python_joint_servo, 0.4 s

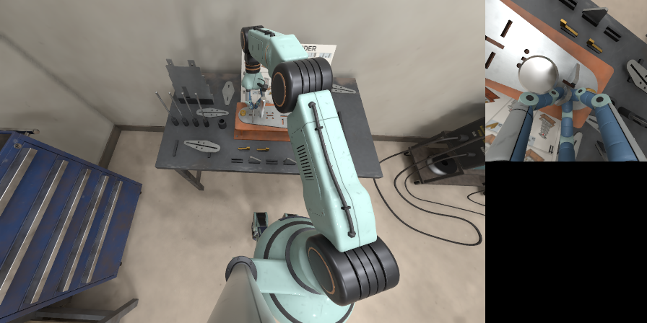R joints -18 60 46 0 88 -73, 549 192 898, -35 -7 -94, -3 100 -6, 3, tips 0 -12 146, 6 6 145, -6 6 145. Torso joints 276. Base. Camera 29 213 1500, 37 2 -93, 5 -100 0
arm.servo_j([-0.310, 1.042, 0.796, 0.002, 1.530, -1.278])
arm.gripper.move(0.003)
arm.move_thumb(0.000, -0.012, 0.146)
arm.move_index(0.006, 0.006, 0.145)
arm.move_middle(-0.006, 0.006, 0.145)
torso.move(0.276)
base.move(0.000, 0.000, 0.000)

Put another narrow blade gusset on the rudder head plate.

arm.servo_j([-0.325, 1.019, 0.862, -0.034, 1.459, -1.247])
arm.gripper.move(0.000)
arm.move_thumb(0.000, -0.002, 0.141)
arm.move_index(-0.002, -0.001, 0.139)
arm.move_middle(0.002, -0.001, 0.140)
